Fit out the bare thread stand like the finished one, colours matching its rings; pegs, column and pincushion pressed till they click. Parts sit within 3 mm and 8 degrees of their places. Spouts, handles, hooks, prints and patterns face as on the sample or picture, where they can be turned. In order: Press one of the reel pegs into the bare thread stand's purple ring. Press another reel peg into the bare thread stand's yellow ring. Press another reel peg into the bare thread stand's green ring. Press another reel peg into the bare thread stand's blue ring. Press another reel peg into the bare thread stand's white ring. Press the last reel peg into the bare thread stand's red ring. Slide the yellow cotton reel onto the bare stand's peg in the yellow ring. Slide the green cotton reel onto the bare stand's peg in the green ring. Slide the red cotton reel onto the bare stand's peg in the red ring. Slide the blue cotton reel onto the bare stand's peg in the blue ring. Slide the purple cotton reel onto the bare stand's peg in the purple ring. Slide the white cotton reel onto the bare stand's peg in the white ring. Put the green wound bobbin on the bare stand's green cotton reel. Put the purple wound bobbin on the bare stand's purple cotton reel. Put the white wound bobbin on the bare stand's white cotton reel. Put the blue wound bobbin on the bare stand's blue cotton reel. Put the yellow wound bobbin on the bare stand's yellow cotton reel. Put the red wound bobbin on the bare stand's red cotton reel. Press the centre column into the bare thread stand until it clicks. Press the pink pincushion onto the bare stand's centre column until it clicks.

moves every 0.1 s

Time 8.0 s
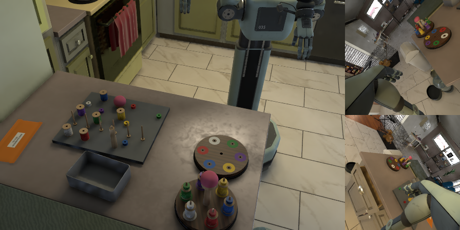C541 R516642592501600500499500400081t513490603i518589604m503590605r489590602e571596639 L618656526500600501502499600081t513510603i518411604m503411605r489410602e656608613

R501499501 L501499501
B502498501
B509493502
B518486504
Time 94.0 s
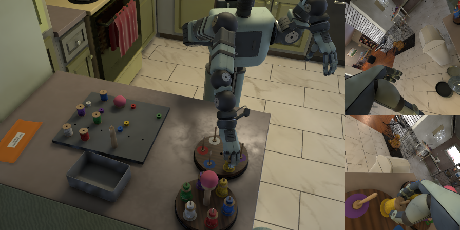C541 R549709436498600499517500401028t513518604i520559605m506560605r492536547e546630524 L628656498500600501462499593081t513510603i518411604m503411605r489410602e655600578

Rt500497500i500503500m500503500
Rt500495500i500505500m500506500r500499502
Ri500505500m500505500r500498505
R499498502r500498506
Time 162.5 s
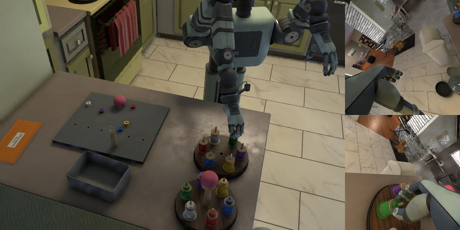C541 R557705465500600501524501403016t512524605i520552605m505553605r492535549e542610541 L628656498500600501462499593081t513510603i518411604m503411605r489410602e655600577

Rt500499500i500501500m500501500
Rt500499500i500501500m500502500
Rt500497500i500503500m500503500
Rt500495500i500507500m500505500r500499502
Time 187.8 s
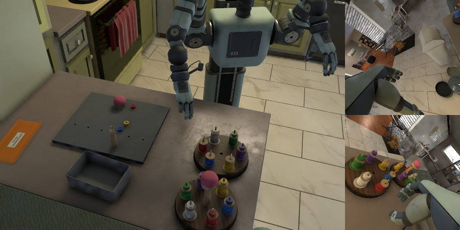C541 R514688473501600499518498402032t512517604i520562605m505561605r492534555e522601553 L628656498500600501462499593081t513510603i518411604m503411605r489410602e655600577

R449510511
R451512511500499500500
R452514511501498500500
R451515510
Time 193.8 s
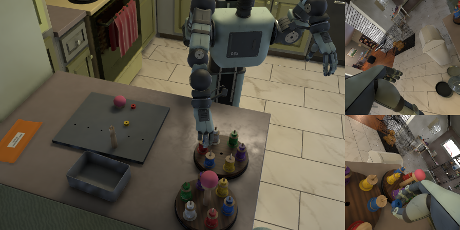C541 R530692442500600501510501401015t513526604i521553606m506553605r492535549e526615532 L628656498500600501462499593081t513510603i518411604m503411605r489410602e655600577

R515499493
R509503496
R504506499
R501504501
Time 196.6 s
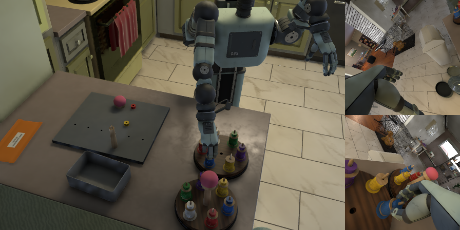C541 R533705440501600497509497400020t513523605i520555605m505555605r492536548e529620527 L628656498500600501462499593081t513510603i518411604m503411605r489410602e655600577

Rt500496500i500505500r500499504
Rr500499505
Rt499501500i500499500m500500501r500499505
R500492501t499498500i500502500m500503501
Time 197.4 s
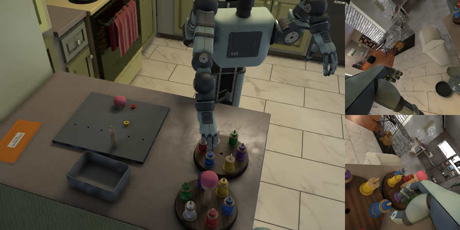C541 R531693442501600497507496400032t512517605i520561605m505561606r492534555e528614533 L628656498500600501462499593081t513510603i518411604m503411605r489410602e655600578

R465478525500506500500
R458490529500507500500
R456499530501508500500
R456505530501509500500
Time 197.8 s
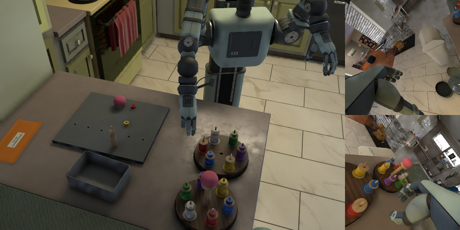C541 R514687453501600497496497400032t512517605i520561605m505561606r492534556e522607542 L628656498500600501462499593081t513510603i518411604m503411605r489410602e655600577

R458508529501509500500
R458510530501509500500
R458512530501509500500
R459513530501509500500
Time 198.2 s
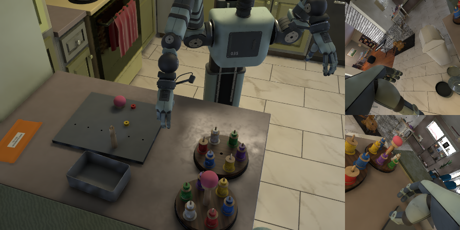C541 R497691464501600498484498401032t512517605i520561605m505561606r492534556e514604548 L628656498500600501462499593081t513510603i518411604m503411605r489410602e655600577

R458515529501509500500
R459516529500509500500
R460517529500509500500
R460518529501508500500
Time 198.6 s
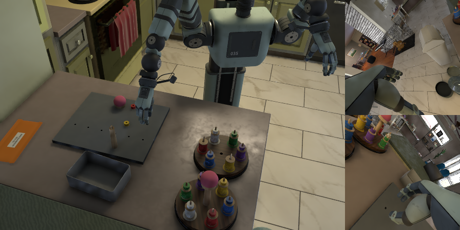C541 R476699478501600499469499405032t512517605i520561605m505561606r492534556e505605551 L628656498500600501462499593081t513510603i518411604m503411605r489410602e655600577

R460519528501508500500
R464519526501507500500e483509496
R468519524501505500500e490510490
R476516518500504501500e491509491
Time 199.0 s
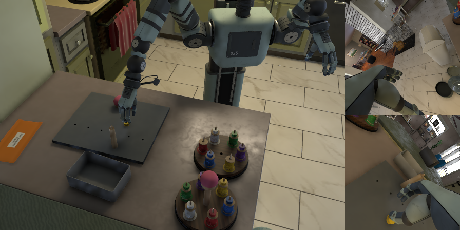C541 R460709490502600500459501409032t512517605i520561605m505561606r492534556e497608550 L627656498500600501462499593081t513510603i518411604m503411605r489410602e655600577

R486512511
R494506506500501500500
R498501503
hold
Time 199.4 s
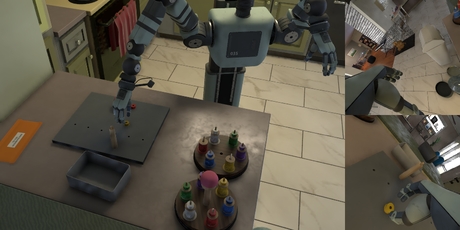C541 R455712492502600500457500410032t512517605i520561605m505561606r492534556e494610549 L627656498500600501462499593081t513510603i518411604m503411605r489410602e655600577

R501499501
hold
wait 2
R502499501
hold
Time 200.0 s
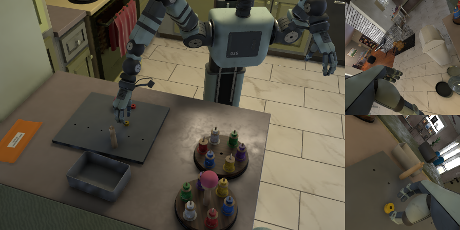C541 R456712492502600500457501410032t512517605i520561605m505561606r492534556e494610549 L627656498500600501462499593081t513510603i518411604m503411605r489410602e655600577

hold
R502507501500500501500
R502515502t500503500i500498500m500497500
R501515502t501505499m500497499
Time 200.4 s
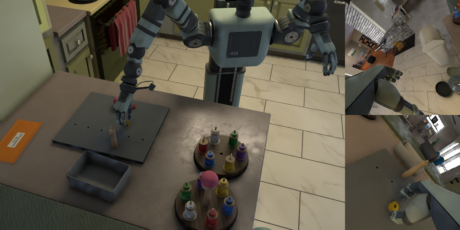C541 R456717493501600500457500410030t512518605i520561605m505560606r492534556e493612547 L628656498500600501462499593081t513510603i518411604m503411605r489410602e655600577

R501509501t501509498i500496499m500496498r500500498
R501504501t500501500i500499500m500499500r499500500
Rr500500501
Rr500500501
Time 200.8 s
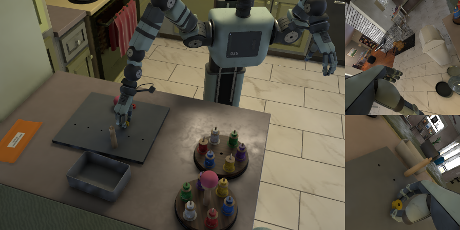C541 R456719493501600500457500410025t513521604i520559605m505559605r491534556e492614545 L627656498500600501462499593081t513510603i518411604m503411605r489410602e655600577

Rt499500500i500498500m500499500
Rt500504500i500495500m500495500
Rt500505500i500495500m500495500
Rt500505500i500495500m500495500
Rt500504500i500494500m500494500
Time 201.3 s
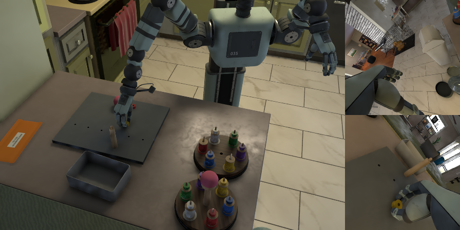C541 R456719493501600500457500410017t513524605i520554605m505554606r492534556e492614546 L627656498500600501462499593081t513510603i518411604m503411605r489410602e655600577

Rt500499500i500494500m500499500
Rt500501499i500498499m500498499
Rt501507498i499499499m500497498r500500499
R501498501t501510498r500500497
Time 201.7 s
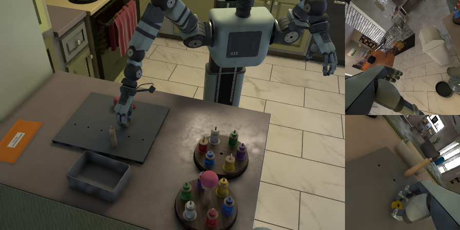C541 R456719493501600500457500410016t512523605i520551605m505553606r492534556e492614546 L628656498500600501462499593081t513510603i518411604m503411605r489410602e655600577

R505492499t501508498
R511485495500499500500t500506499i500498499
R523482488500497500500i500497499r500500498
R535483480500495500500r500500498
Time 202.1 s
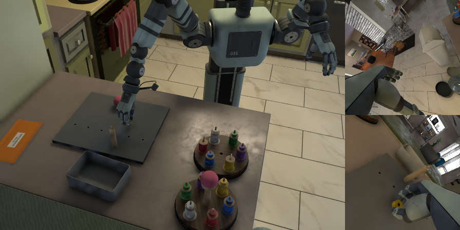C541 R461714490501600500459500409015t513525605i520552605m505553605r492534553e497610546 L627656498500600501462499593081t513510603i518411604m503411605r489410602e655600577

R541484476500493500500
R542485475500492500500m500496499r500501498
R542486475500492500500
R543487475500492500500t500507498
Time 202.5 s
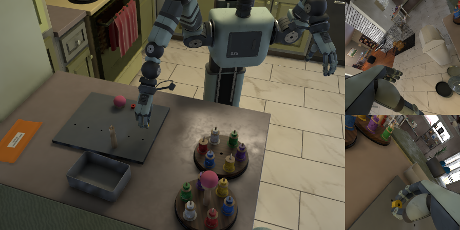C541 R479707478501600500470501405015t513525605i520552605m505553606r492535550e509608544 L628656498500600501462499593081t513510603i518411604m503411605r489410602e655600577

R543487475500491500500
R543487475500490500500r500500499
R543487475500490499500t501507498
R543488475500491499500i499497499m500496498
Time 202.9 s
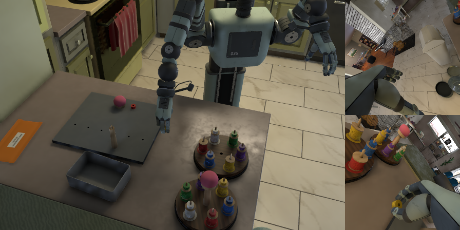C541 R496702468500600501482501402014t512525604i520552605m505553606r492535549e518607542 L628656498500600501462499593081t513510603i518411604m503411605r489410602e655600577

R542489475499491500500
R543489475499490500500
R543489475500491500500r500501499
R543489475500491500500t500508498
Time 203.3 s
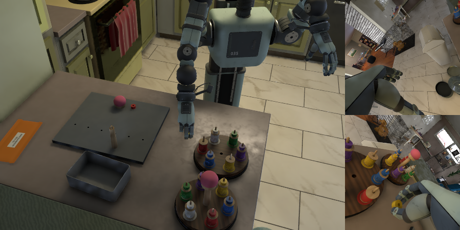C541 R515698457500600501496501400014t513525604i520552605m505553605r492535549e526610538 L628656498500600501462499593081t513510603i518411604m503411605r489410602e655600577

R543490475500491500500
R542490476499492500500
R540491477499493499500
R537493479500493499500
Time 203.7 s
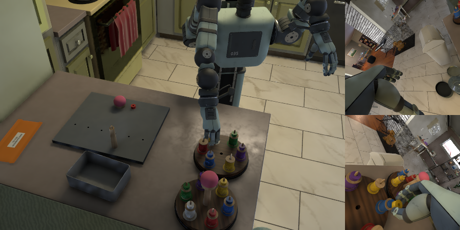C541 R534693445500600501509501400014t513525604i520552605m505553605r492536548e532614533 L628656498500600501462499593081t513510603i518411604m503411605r489410602e655600577

R531495482500495500500
R525496485499496500500
R518498490
R513500494500499500500
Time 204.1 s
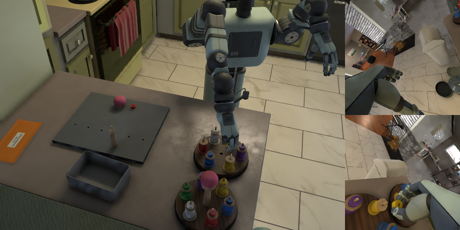C541 R547692437501600501516501401014t512525604i520552605m505553605r492536548e536619529 L628656498500600501462499593081t513510603i518411604m503411605r489410602e655600577

R507504497500499500500
R503506499
R500504500
hold
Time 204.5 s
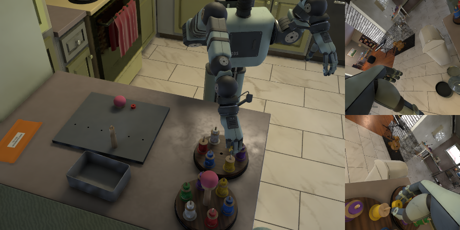C541 R550694436500600501517501402014t512525604i520552605m505553605r492536548e537622527 L628656498500600501462499593081t513510603i518411604m503411605r489410602e655600578

hold
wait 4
R499499502
hold
hold
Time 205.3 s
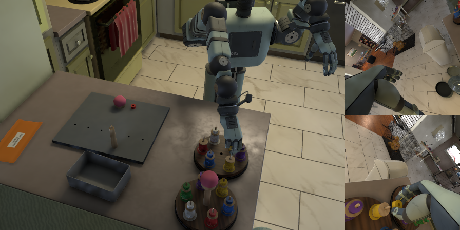C541 R550694436501600501517501402014t512525604i520552605m505553605r492536548e537621527 L628656498500600501462499593081t513510603i518411604m503411605r489410602e655600578

hold
R500506502498500501500
R500513502497500502500
R500514502
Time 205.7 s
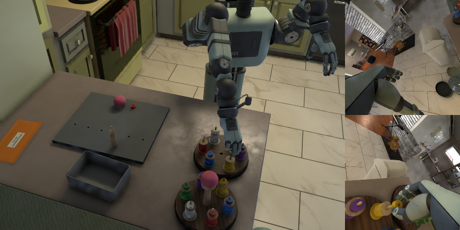C541 R549697436499600498517499402014t512525604i520552605m505553605r492536548e538622527 L628656498500600501462499593081t513510603i518411604m503411605r489410602e655600577

R500512502499500500500
R500512502
R500513501
R500511501
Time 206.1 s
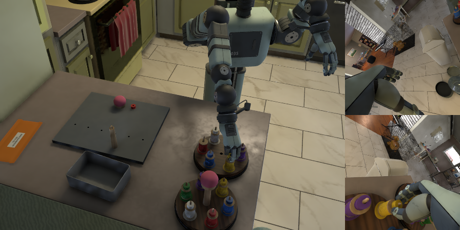C541 R550703436499600498517498402014t512525604i520552605m505553605r492536548e538624526 L628656498500600501462499593081t513510603i518411604m503411605r489410602e655600577

R500506501t501506499i500498500m500497499
R500503501t500502500i500499500m500499500
Rt500499500i500501500m500501500
R499501502
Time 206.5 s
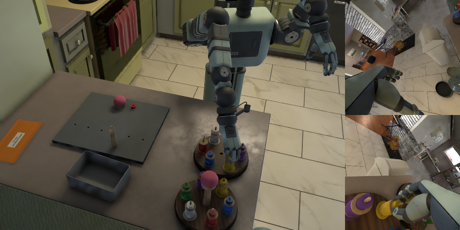C541 R550704436499600498517498402017t512524605i520553605m505554606r492536548e539625525 L628656498500600501462499593081t513510603i518411604m503411605r489410602e655600577

Rt500499500i500501500m500501500
Rt500499500i500501500m500501500
Rt500497500i500503500m500503500
Rt500494500i500506500m500507500r500499502
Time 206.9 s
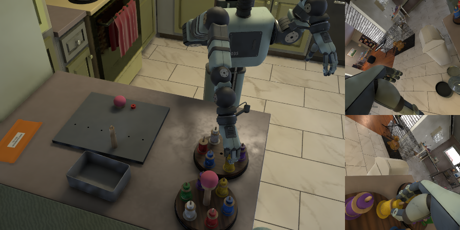C541 R550705436499600498517498402020t512522605i520555605m505556605r492536548e539625525 L628656498500600501462499593081t513510603i518411604m503411605r489410602e655600577

Rr500499504
Rt500497500m500503500r500499505
Rt500501500i500501500m500499500r500499504
R500492501t500499500i500502500m500501500r500499504
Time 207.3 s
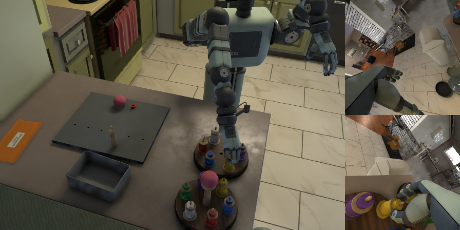C541 R550705436499600498517498402028t512519605i520559605m505560606r492534553e539625525 L628656498500600501462499593081t513510603i518411604m503411605r489410602e655600577

R500481501i500502500
R496469504
R491458510
R481460519500501500500
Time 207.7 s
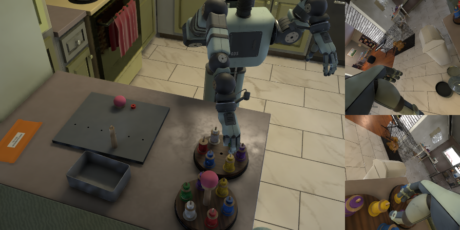C541 R548693438499600498517498402031t512518605i520561605m505562606r492534555e537619530 L628656498500600501462499593081t513510603i518411604m503411605r489410602e655600578

R469470529
R462482536500502500500
R460492537
R459499537501502500500
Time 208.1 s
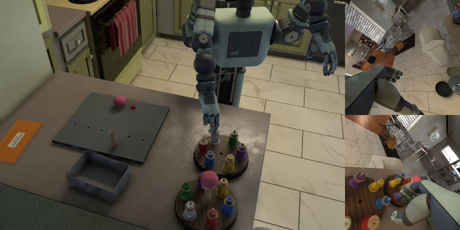C541 R533684452499600497515497401031t512518605i520561605m505562606r492534555e530607542 L628656498500600501462499593081t513510603i518411604m503411605r489410602e655600577

R460504538
R460506539501502499500e484489519
R461507538
R461509538501502500500
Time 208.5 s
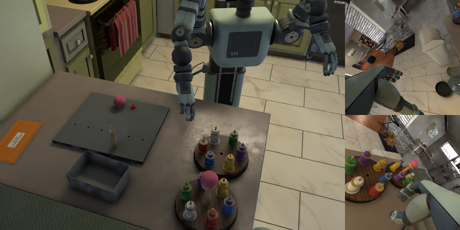C541 R513687471500600498512498401031t512518605i520561605m505562606r492534555e523601552 L628656498500600501462499593081t513510603i518411604m503411605r489410602e655600577

R461511537
R461513537501502500500
R461514537501502500500e489499506
R462514537500502500500e498502496
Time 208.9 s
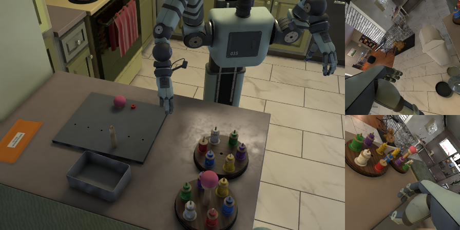C541 R495693487500600499510499400031t512518605i520561605m505562606r492534555e515599558 L627656498500600501462499593081t513510603i518411604m503411605r489410602e655600577

R462515537e497504490
R463516536501502500500e492507486
R462517537e487510483
R462518537501501500500e480512483
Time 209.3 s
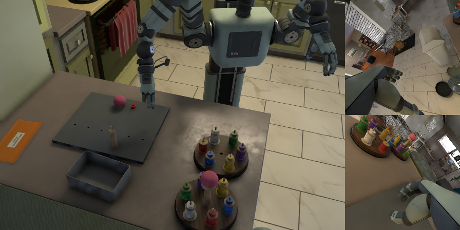C541 R478701502501600500507500400031t512518605i520561605m505562606r492534555e511602553 L628656498500600501462499593081t513510603i518411604m503411605r489410602e655600577

R462519536501502500500e473515485
R464519534e468515490
R467519532e465514499
R475517526
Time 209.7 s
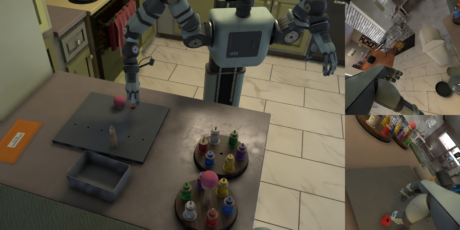C541 R464709515501600500506500400031t512518605i520561605m505562606r492534555e497609549 L628656498500600501462499593081t513510603i518411604m503411605r489410602e655600577

R485512517500501500500
R493507510
R499502503
hold
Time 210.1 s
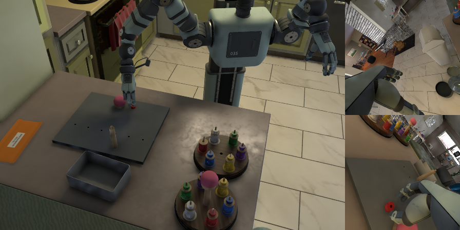C541 R460712519501600500505500400031t512518605i520561605m505562606r492534555e491611551 L628656498500600501462499593081t513510603i518411604m503411605r489410602e655600577

hold
hold
hold
hold
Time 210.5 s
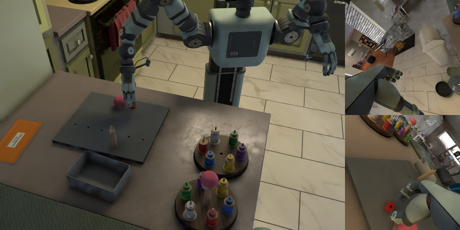C541 R460712519501600500505500400031t512518605i520561605m505562606r492534555e491611550 L627656498500600501462499593081t513510603i518411604m503411605r489410602e655600577

R502499501
hold
hold
hold
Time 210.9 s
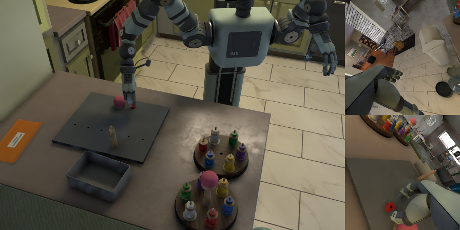C541 R460712519501600500505500400031t512518605i520561605m505562606r492534555e491611550 L628656498500600501462499593081t513510603i518411604m503411605r489410602e655600577

R501508501
R501516501t500502500i500498500m500498500
R501514501t501504499m500498499
R501509501t501508499i500497500m500496499r500500498
